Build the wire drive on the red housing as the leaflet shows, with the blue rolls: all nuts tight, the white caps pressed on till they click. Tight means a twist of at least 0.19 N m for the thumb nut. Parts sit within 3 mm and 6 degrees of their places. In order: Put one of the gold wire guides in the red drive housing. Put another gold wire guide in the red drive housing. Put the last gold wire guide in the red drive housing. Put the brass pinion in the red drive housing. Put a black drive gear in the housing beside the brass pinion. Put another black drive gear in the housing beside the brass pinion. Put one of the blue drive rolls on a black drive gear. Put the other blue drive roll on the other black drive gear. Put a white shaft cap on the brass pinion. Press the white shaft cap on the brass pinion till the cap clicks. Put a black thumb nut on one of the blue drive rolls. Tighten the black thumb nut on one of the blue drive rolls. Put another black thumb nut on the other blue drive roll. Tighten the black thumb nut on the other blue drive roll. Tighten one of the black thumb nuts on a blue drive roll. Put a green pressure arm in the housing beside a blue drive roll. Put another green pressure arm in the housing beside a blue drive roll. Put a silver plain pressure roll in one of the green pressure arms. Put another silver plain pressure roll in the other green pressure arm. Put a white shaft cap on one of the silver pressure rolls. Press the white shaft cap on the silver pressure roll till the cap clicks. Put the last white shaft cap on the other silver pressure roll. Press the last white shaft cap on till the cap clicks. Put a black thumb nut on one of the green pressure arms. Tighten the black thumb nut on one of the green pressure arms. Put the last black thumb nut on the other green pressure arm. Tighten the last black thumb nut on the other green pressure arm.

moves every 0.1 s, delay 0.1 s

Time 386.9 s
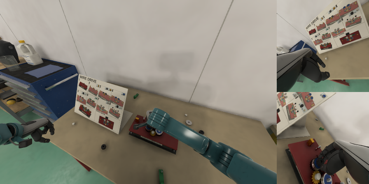C537 R518625334501600500506500600008t501536621i524560625m505558625e580600282 L400609307500600501512501401009t515470624i515436625m506457574e367545220

Rt518528488
hold
hold
R492498496t517524490i497486494m500484492
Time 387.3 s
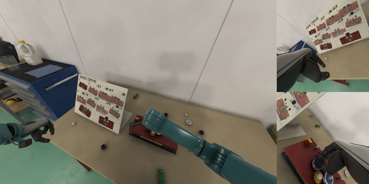C538 R518625334501600501517499599007t499538620i524560625m505560625e576601282 L400609307500600501512501401009t515470624i515436625m506457574e367545220

R494497497t516510498i499495498m500494497
R497497498t510494503i500505500m501505500
R499497499t508489503i500509500m501509500
Rt511488503i500509500m501509500
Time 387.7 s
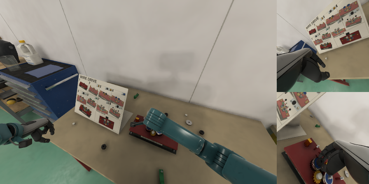C537 R518624334501600500516500599013t501535621i524563625m506562625e578601282 L401609307500600501512501401009t515470624i515436625m506457574e368545220

Rt514490502i500506500
Rt515493501i500502500m500502500
Rt506498500i500499500
Rt499501500
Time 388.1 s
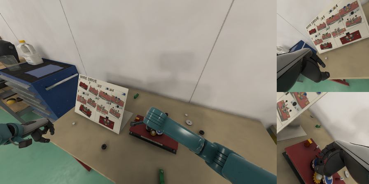C537 R518624334501600500515500599032t518522624i524570625m506570625e578600282 L401609307500600501512501401009t515470624i515436625m506457574e368545220

Rt496503500
hold
Lt500502500i500498501m500500501
Lt500510502i500488503m499499510
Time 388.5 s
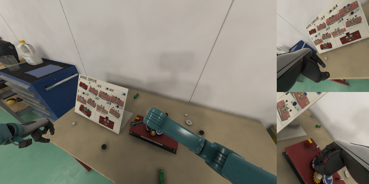C537 R518624334501600500515500599029t515525624i524569625m506569625e578600282 L401609307500600501512501401009t515470624i515436625m506457574e368545220

Lt500525502i502475502m498486534
Lt500535500i506466499m497457548
Lt500532497i505473497m499443539
Li507483496m502456517
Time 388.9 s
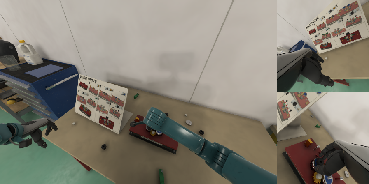C537 R518624334501600500515500599029t515525624i524569625m506569625e578600282 L401609307500600501512501401064t515498626i519405627m504433618e368545220

Li504493498m503475502
Lm502488499
hold
hold
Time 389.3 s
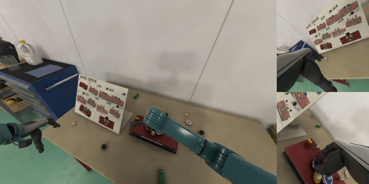C537 R518624334501600500515500599029t515525624i524569625m506569625e578600282 L401609307500600501512501401096t515511623i524395625m506395625e368545220

Rt500498500i500502500m500501500 L510501501500501500500t500494501i500502501m500503500
R500498500 L521503502500503500500t500489501i500508501m500509500
R501491500e501495505 L535505503499507500500t500485501i500511501m500512500
R503482500 L544507503500510500500t500488500i500512500m500512500
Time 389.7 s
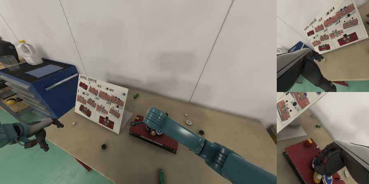C537 R518623334501600499515500599031t515524624i524570625m506570625e578600282 L406610308500600501509501400089t515504624i524400626m506400625e368547222

R513477499500499500500 L551509504500513500500t500489500i500511500m500512500e506522530
R526477498500497500500 L554511504500515500500t500488500i500511500m500512500
R540481498500495500500 L554512505500516500500t500486500i500511500m500512500
R550486497500494500500 L554515504500516500500t500487500i500511500m500512500
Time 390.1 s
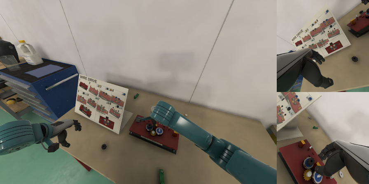C537 R526614333501600500512500599032t515523624i524571625m506570625e582597284 L427614310500600500490500401059t515489625i524415626m506415625e370556234

R554491496500494500500 L552519504500516500500i500512500m500512500
R554494496500493500500e556481474 L548524503500515500500t500498500i500502500m500502500
R554495496500492500500 L538531503500512500500t501486497i500508499m500507498
R555496496500492500500 L528536502500510500500t500499500i500503500m500503500
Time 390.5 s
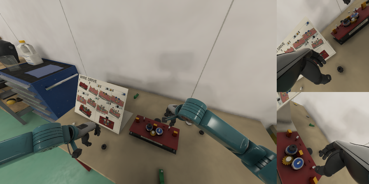C537 R548611332500600500502500600032t515523624i524571625m506570625e603592276 L448623312500600500468500405039t515479624i524425626m506425625e377569248

R555498496499493501500 L515532501500506500500t501491498i500508499m500507499
R554498496500494501500 L505522500501503500500t500505501i500501500m500500501
R552498496500495500500 L500512500i500499500
R547498497500495500500 L500505500
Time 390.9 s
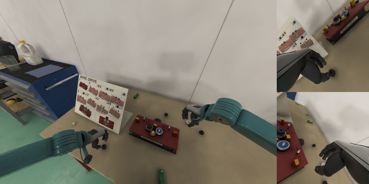C537 R570610331500600500492500600032t515523624i524571625m506570625e625578261 L454634312499600500461500408028t515473624i524431625m506430625e382576251

R536499498
R525499499500498500500
R512499500 L500500500t500501500
R504500500
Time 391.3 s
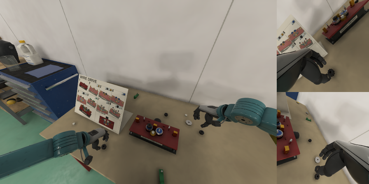C537 R584609330500600500488500599032t515523624i524571625m506570625e635558251 L454635312500600501461500408033t515477624i524429625m506429625e383577251

hold
hold
hold
L499506501499500499500e500498502
R500500500 L499512501
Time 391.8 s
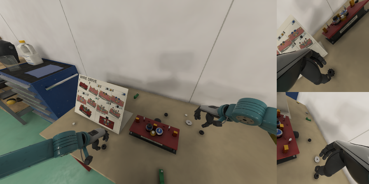C537 R584609330500600500488500599032t515523624i524571625m506570625e636556251 L454635312499600501461500408034t515478624i524429625m506429625e383577251

L499517501
L500520500
L499518500
L500514499
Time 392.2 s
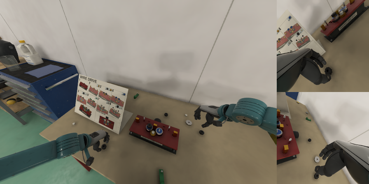C537 R584609330500600500488500599032t515523624i524571625m506570625e636556251 L453641313500600500461500408034t515478624i524429625m506429625e384578251

L500507500
L500503500
hold
hold
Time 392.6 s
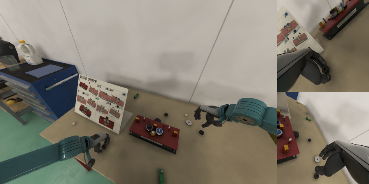C537 R584609330500600500488500599032t515523624i524571625m506570625e636556251 L453645313500600500461500408034t515478624i524429625m506429625e384580250

hold
Lt500495500i500504500m500505500
hold
Li500505500m500505500
Lt500496500i500505500m500505500
